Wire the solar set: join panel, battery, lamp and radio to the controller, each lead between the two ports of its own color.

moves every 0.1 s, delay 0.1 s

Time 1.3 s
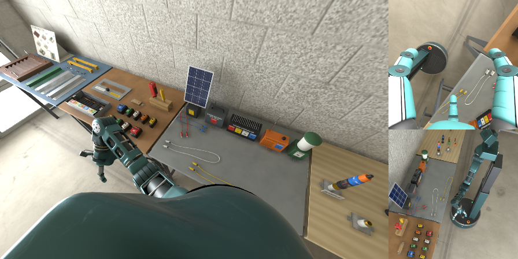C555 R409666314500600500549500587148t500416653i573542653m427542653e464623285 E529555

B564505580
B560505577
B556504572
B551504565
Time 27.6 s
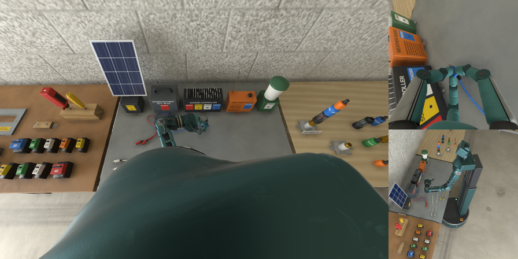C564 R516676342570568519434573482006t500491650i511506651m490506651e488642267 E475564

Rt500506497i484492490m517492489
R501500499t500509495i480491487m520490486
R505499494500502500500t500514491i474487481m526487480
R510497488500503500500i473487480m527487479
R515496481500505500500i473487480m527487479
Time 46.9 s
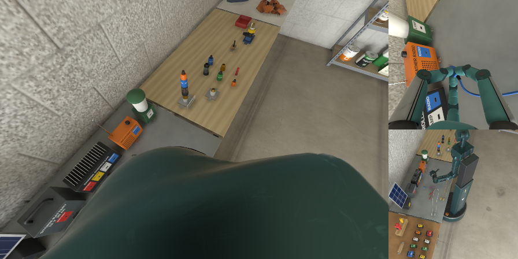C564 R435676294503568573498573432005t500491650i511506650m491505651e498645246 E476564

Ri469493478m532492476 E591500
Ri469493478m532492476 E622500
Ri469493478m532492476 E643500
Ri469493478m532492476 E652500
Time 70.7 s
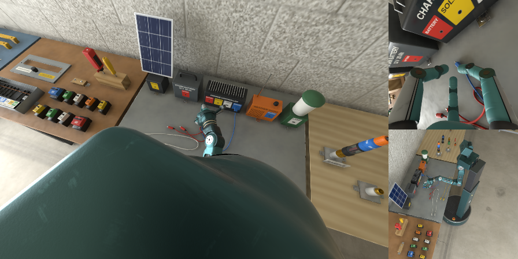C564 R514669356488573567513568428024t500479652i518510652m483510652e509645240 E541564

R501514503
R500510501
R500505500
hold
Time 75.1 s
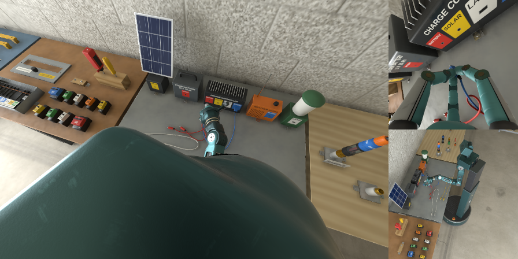C564 R522663355500573569520567429001t500498649i511506652m490506652e509645240 E541564

R543493488504504475500t500512493i471486478m530486477
R544491488504504474500i471486478m530486477
R545489489504504473500i470486478m530487477
R545490489503504473500i470487478m530487477
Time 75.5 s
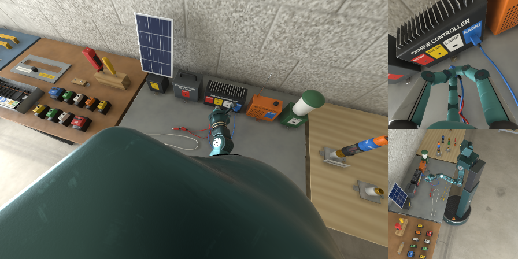C564 R540659351529563572540560431000t500498649i510506651m490506652e507645237 E541564

R546493490503504474500t500511493i470487477m530487477
R547499490501505474500i470487477m530487477
R547505489499506474500i470487477m531487476
R546509490497506474500i470487477m531487476
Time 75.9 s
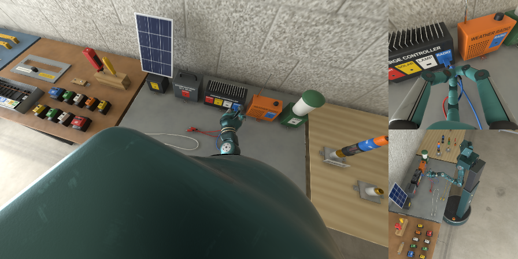C564 R560658346554547570554544429000t500498649i510506651m490506652e505645237 E541564

R545512490496506473500i470487477m531487476
R545513490496507473500t500516490i473485480m527484479
R545512489495508473500
R543508488494508475500
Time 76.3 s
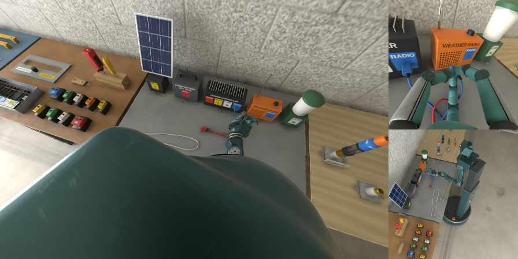C564 R582663341576524561559515420000t500499649i511506652m490506652e507645240 E541564

R540506488494508477500
R534506491495507481500
R527507496495506485500
R518507502496504491500
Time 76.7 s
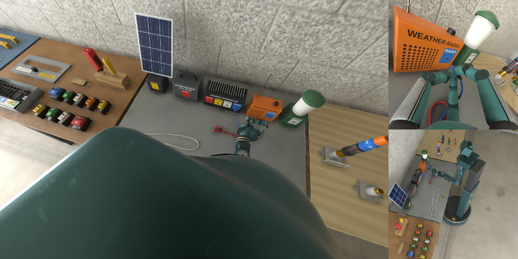C564 R594664338584509553553498415000t500499649i511506652m490506652e511645245 E541564

R510508506498502496500
R504505506
hold
R500500500
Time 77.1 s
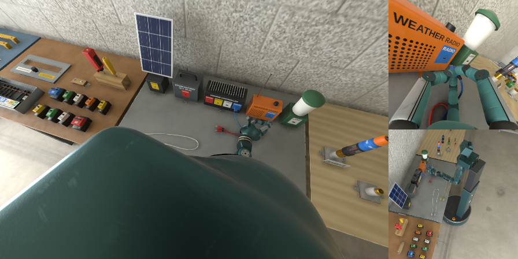C564 R597667340586507551552494415000t500499649i511506652m490506652e513645248 E541564

hold
R500500500
R500500504
R500500507
R501500510
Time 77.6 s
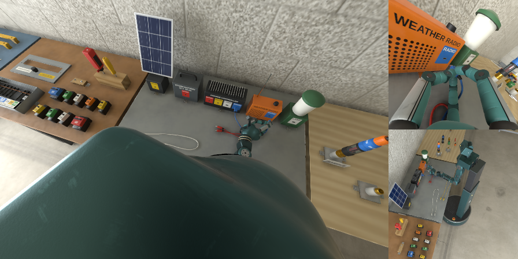C564 R597667341586507551552494414000t500499649i511506652m490506652e514645249 E541564

R501500511501500500500
R501500511
R501500509
R501500507
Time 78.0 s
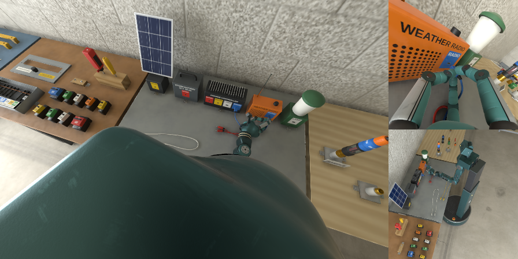C564 R597667345586506551551495414000t500499649i511506652m490506652e516645252 E541564

R501500506
R502500505
hold
R502500502
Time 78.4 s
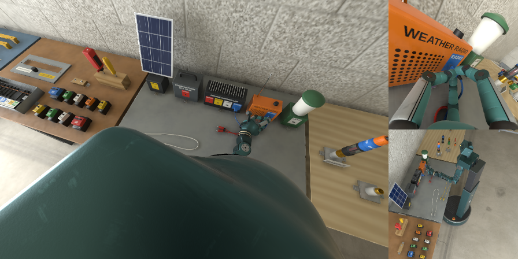C564 R598667347586507551551495414000t500499649i511506652m490506652e517644253 E541564

R503500502
R504499502
R505499501
R505499501
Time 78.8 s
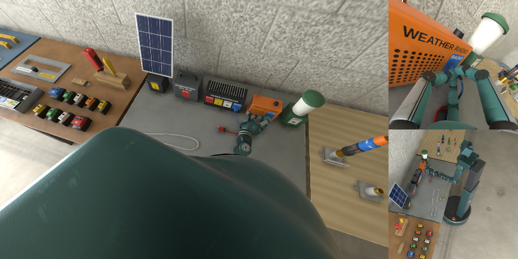C564 R598667347586507551552495415000t500500649i511506652m490506652e517644253 E541564

R505499501
R506499501
hold
R506499502
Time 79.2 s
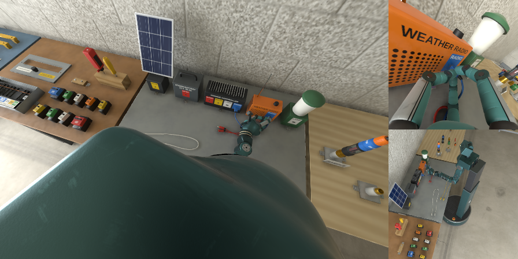C564 R599667347585507552552495415000t500500648i511506652m490506652e518644254 E541564

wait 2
R505500501500494499500t500519485i467481471m533481470
R505500501499488499500t500520484i465480469m535480468
R504501501498486498500
R503501502498488498500
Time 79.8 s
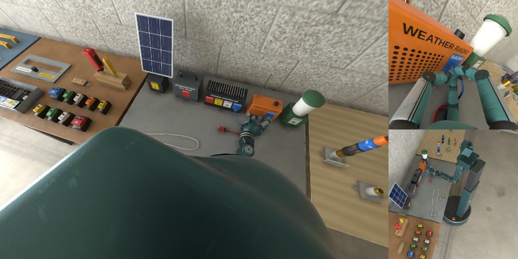C564 R599667347580507560561494421000t500501647i510506651m491505651e519644253 E541564

R503501504501493502500
R502500505502497506500
R502501506500499501500
R502502506498499495500
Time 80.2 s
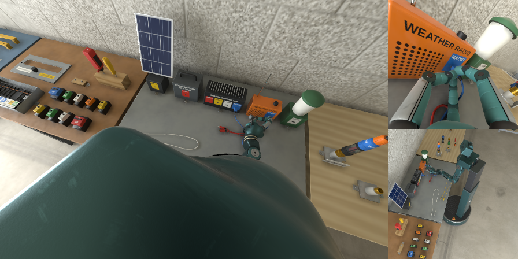C564 R599667348574508566567495426000t500502647i510506651m491505651e520644254 E541564

hold
R502501505500499501500
hold
hold
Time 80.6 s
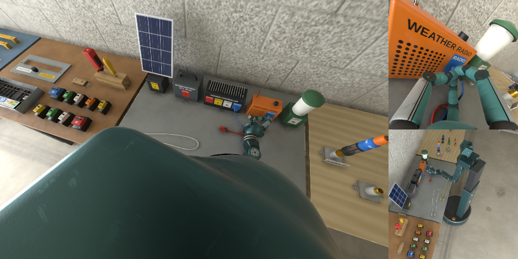C564 R599667348574507567567493426000t500502646i510506651m491505651e521644255 E541564

hold
R502501505t500523480i460477458m540477458
R502501506t500524479i458476456m541476455
R503501507t500524478i458476455m542476454
R503501507
R503501508
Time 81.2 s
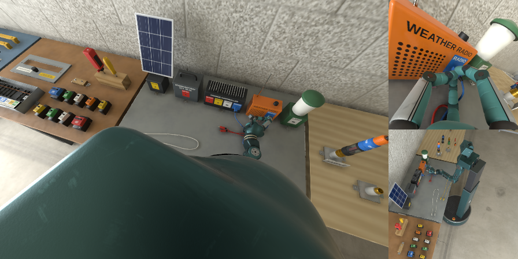C564 R599667349574507567567493426001t500503646i510506651m490506651e521644255 E541564

R504501508
hold
hold
R503501505
R502500502
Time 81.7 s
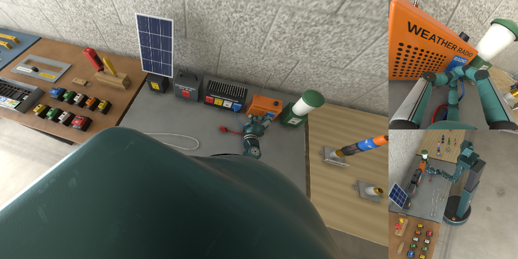C564 R599667349574507567567493426001t500503645i510506651m490506651e521644255 E541564

R501500501
R501500500
R500500499
hold
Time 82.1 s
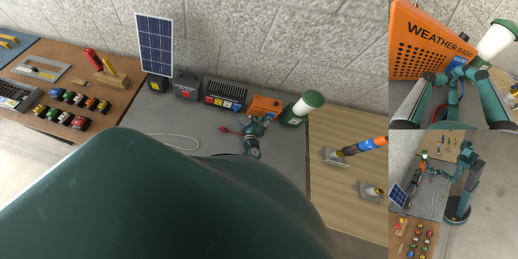C564 R598667348574507567567494426001t500503645i510506651m490506651e520644254 E541564

hold
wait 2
R501500499
Rt500523480i459476456m542476455
R500500500t500513489i467481470m533481469
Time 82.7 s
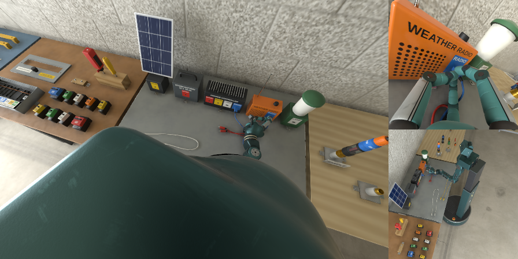C564 R598667348574507567567494426001t500503645i510506651m490506651e520644254 E541564

Rt500493501i488493491m512493491
Rt500478507i506503501m494504501
Rt500475507i508505501m491505501
R500501500i509505502m490506502
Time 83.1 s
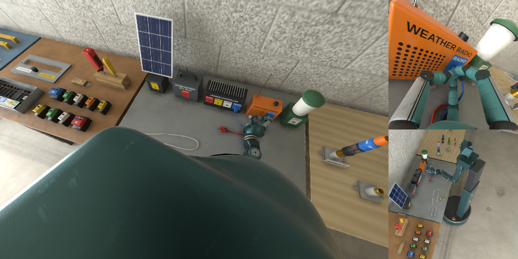C564 R598667348574507567567494426009t500489650i513507651m488507651e520644254 E541564

Rt500494501i506503501m491505501
Rt500495502i501501500m492505501
Rt500495503m492504501
R500502500t500494503
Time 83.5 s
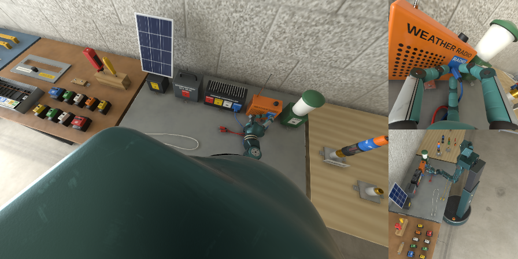C564 R599666348574507567567493426022t500482651i519511652m484509651e520644254 E541564

Rm492504502
R500501499t500493503
Rt500492503
R500500498t500492503
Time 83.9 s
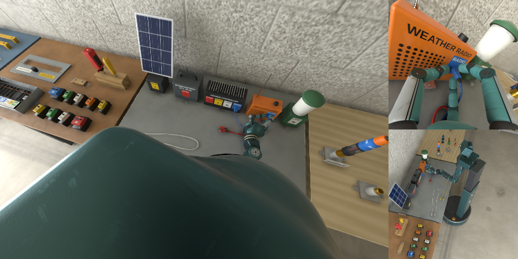C564 R598666348574507567567493427024t500481651i519511652m482511652e520644254 E541564

R499499497t500489503i502501500m491505501
R495497493499500501500t500482502i507504500m485508500
R491496489496500502500t500482502m485508500
R485493488494500502500t500485501m487507500
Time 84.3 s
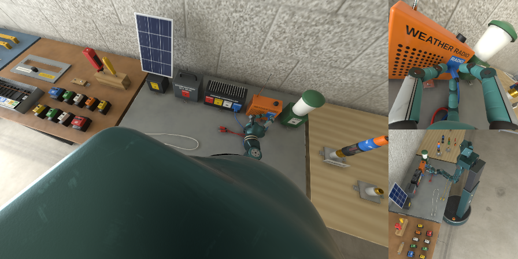C564 R597665346574508567568493427040t500470653i522513652m475515653e517645251 E541564

R481490488494501502500t500493500
R480487491495501502500t500505499
R484488495496500502500t500509499m503498500
R491493499497500501500t500508499m508496500
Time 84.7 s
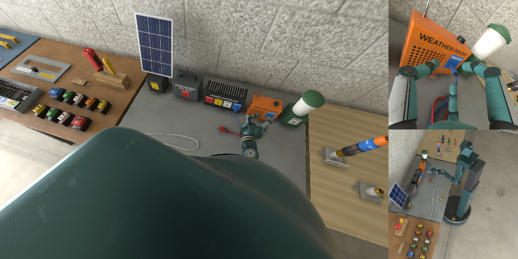C564 R590661342574516566567489427054t500464653i526515652m465520653e511645246 E541564

Rm508495500
hold
hold
R490493499500498500500t500503500i498499500m503499500
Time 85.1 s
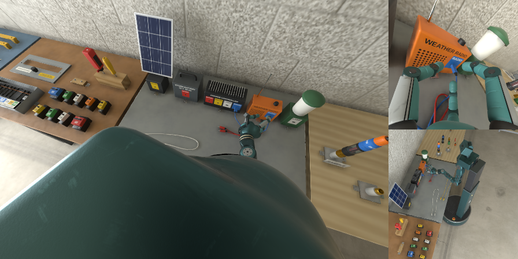C564 R589660342574518565568488427044t500469653i526515652m473515653e511645245 E541564

R479487499499496499500t500505498i495497498m506497498
R464486502497492499500t500516494i481489491m520489491
R454488505496489500500t500504499i495497499m506497498
R445493508495485501500t500510496i488493494m513493494
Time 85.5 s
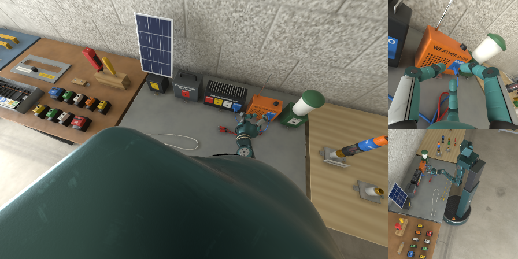C564 R578656342568519570573485433019t500480649i515508648m485509648e506645240 E541564

R440497509495482502500t500492504i510506505m490506505
R437501508495480504500t500492503
R436504506495479508500
R436505503495480514500
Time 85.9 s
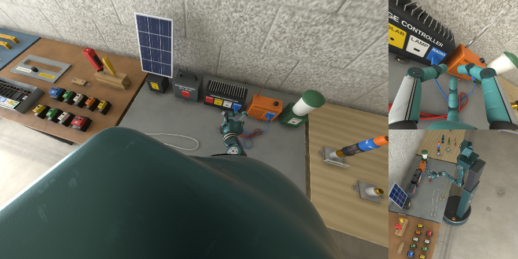C564 R553655346548527583587485454033t500474652i521512652m479512652e503644235 E541564

R436505501495481519500
R436503502495482525500
R436502504493483530500
R437500508491483529500
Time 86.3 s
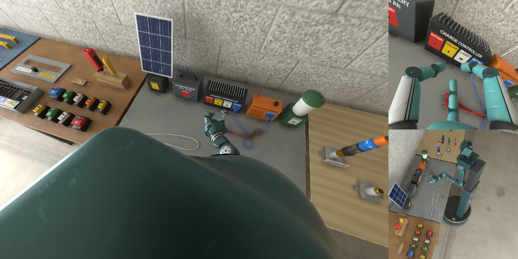C564 R526657346516543589597509478038t500473652i523513652m476514653e504644234 E541564

R436501512489483525500
R437501515487483520500
R437501515485483515500
R436501513485483511500
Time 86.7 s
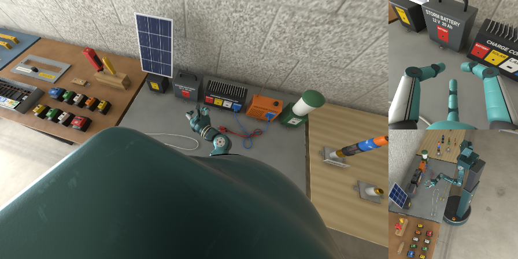C564 R499658351480557580592538496038t500473652i523514653m476514653e509645243 E541564

R435502511484484509500
R435503507483484509500
R435503503482485509500
R435503496481485511500
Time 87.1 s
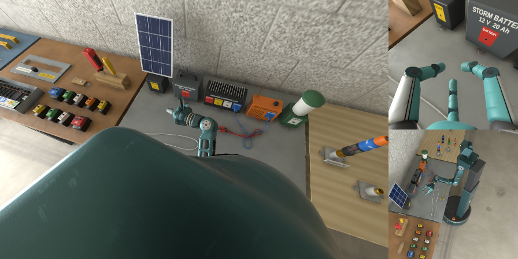C564 R472660353457569558587550505038t500473652i523514653m476514653e510644258 E541564

R436503490479485512500
R439503482479487512500
R442502476480490512500
R446502469483493510500
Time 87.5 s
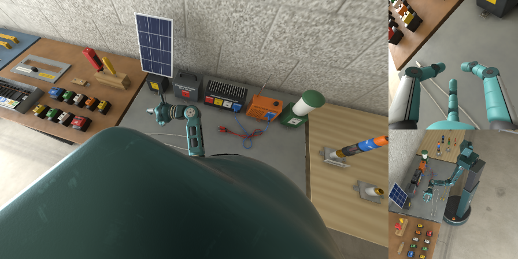C564 R446661347438573527577564504038t500473652i523514653m476514653e505642268 E541564

R451501466486496509500
R459501466490498506500
R467501469493499505500
R476500475495500503500
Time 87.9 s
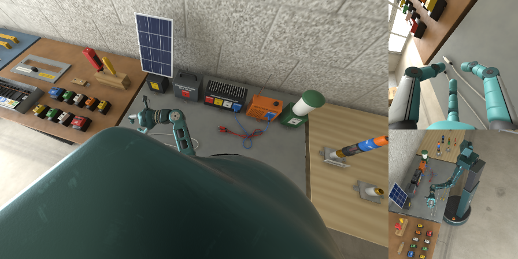C564 R425662332429569510569572495038t500473652i523514653m476514653e502642264 E541564

R484500481497501502500
R492500490
R497500496499500501500
hold
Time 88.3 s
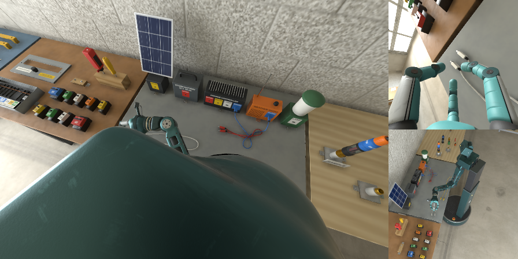C564 R421662327428568509568573493038t500473652i523514653m476514653e502643261 E541564

hold
R503501504507498497500t500497500i503502500m498501500
R505502507515497494500t500495500i504502500m496502500
R507503511522496492500t500496500
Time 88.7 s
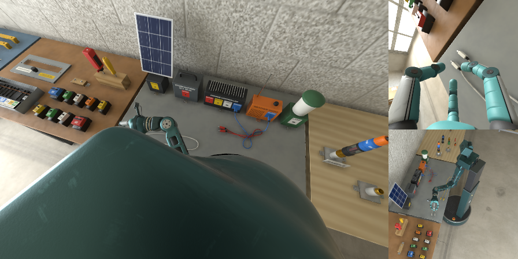C564 R421662327429569511570572498041t500471652i525514653m475514653e502643261 E541564

R508504513526494490500i502501500
R511503518531492488500
R513501520534491486500
R516500521535491484500
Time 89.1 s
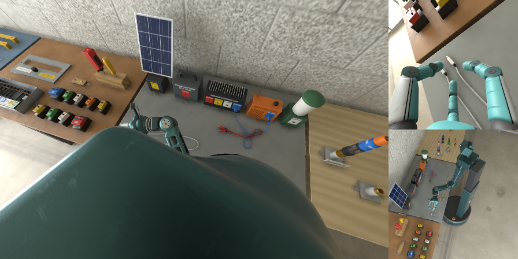C564 R425663334437571533578555530047t500468652i527516653m473516653e502643261 E541564

R517500521535490484500
R519499521534489483500
R520499521533488482500
R522498521533488481500
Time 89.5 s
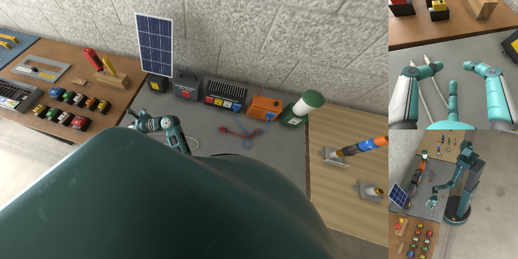C564 R433663344446562558579514559047t500468652i527516653m472516653e503643261 E541564

R524497521532487480500
R525496519531486479500
R526495519530485478500
R527493519528484477500
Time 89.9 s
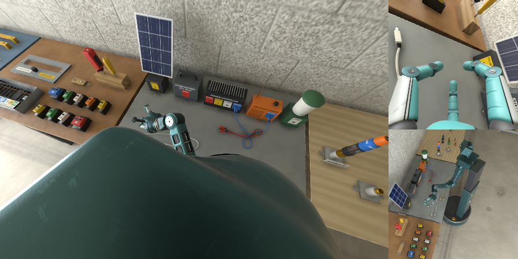C564 R443661352449547572563464568047t500468652i527516653m472516653e504643262 E541564

R528490519527484476500
R528486519526483475500
R528483519525483474500
R530480518524483473500
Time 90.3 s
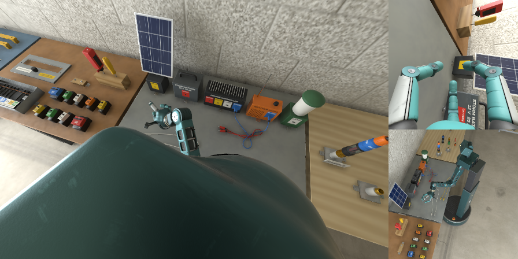C564 R454656360445536575528423557047t500468652i527516653m472516653e505642266 E541564

R533480516522482472500
R536481514519482471500
R540484511517482469500
R544490504514481468500
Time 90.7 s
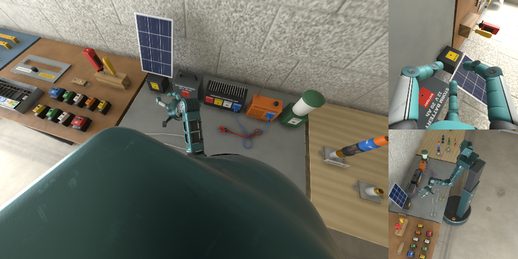C564 R468649366440537571481407532047t500468652i527516653m472516653e507640273 E541564

R547496498510480467500
R549505490505479467500
R551512484501478467500
R551518478496477467500
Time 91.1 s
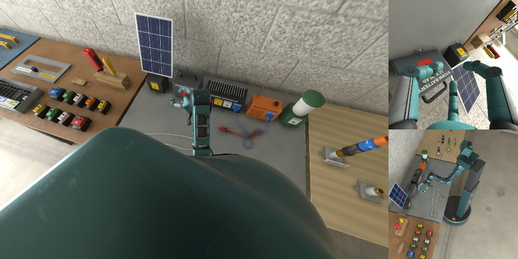C564 R488649364442556559435424509047t500468652i527516653m472516653e510639276 E541564

R550521475493477468500
R548522473490477468500
R547521472488478469500
R545517473486479470500
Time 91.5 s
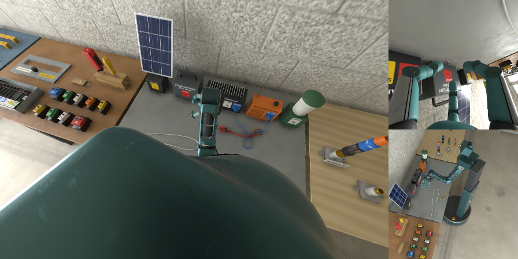C564 R509658354459584535409460489047t500468652i527516653m472516653e512639276 E541564

R543514474485480472500
R537509478486483476500
R530505481487487480500
R523501486490490485500
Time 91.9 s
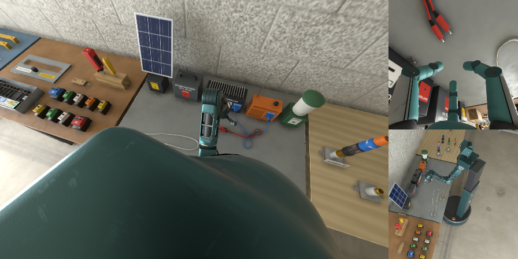C564 R527663343487599510405490469047t500468652i527516653m472516653e512639276 E541564

R517500490492492489500
R509500495496496493500
R503500498
hold
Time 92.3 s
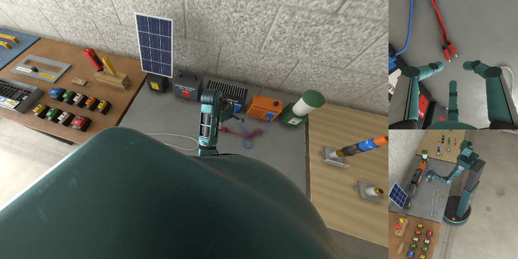C564 R533663339500600500408500461047t500468652i527516653m472516653e512639276 E541564

hold
R494503498500499500500t500502500i498499500m502499500
R489507496t500504499i494496498m506496498
R484512494500498500500t500516494i480489491m520488491
